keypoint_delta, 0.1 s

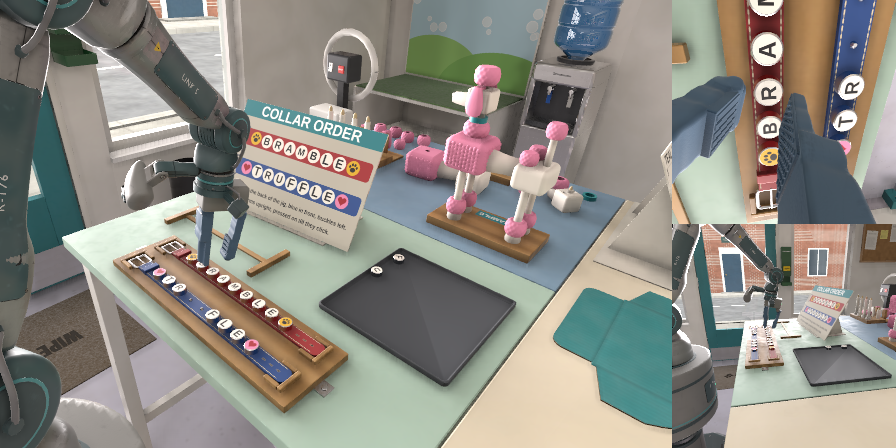R -221 484 704, -16 98 -9, -84 -18 -52, 28. Base. Camera 1370, 2 50 87, 100 -4 0

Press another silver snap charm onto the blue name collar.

R566500506502500500494501516 B500500500
